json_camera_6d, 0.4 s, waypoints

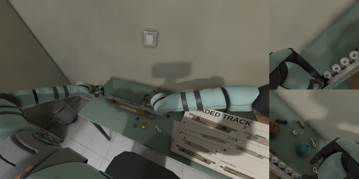R 155 114 566, 4 68 73, 49 -65 58, 14, tips 13 20 104, 13 58 105, 5 37 62. L -257 30 730, 12 61 79, -25 78 -57, 0, tips 13 -33 104, 14 -44 105, 6 -38 53. Base. Head 23 41. Camera 612, -4 -69 -73
{"right": {"position": [0.155, 0.114, 0.566], "rotation": [-0.871, -0.335, 0.360, 0.491, -0.647, 0.584], "gripper": 0.014, "thumb": [0.013, 0.020, 0.104], "index": [0.013, 0.058, 0.105], "middle": [0.005, 0.037, 0.062]}, "left": {"position": [-0.257, 0.030, 0.730], "rotation": [0.960, 0.134, -0.246, -0.255, 0.782, -0.568], "gripper": 0.000, "thumb": [0.013, -0.033, 0.104], "index": [0.014, -0.044, 0.105], "middle": [0.006, -0.038, 0.053]}, "base": [0.000, 0.000, 0.000], "head": [0.400, 0.716]}

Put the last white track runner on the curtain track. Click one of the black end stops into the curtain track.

{"right": {"position": [0.153, 0.076, 0.527], "rotation": [-0.871, -0.335, 0.360, 0.491, -0.647, 0.584], "gripper": 0.014, "thumb": [0.013, 0.021, 0.104], "index": [0.013, 0.058, 0.105], "middle": [0.005, 0.037, 0.063]}, "left": {"position": [-0.258, 0.019, 0.719], "rotation": [0.960, 0.134, -0.246, -0.255, 0.783, -0.568], "gripper": 0.000, "thumb": [0.013, -0.030, 0.104], "index": [0.014, -0.046, 0.105], "middle": [0.006, -0.037, 0.054]}, "base": [0.000, 0.000, 0.000], "head": [0.399, 0.716]}
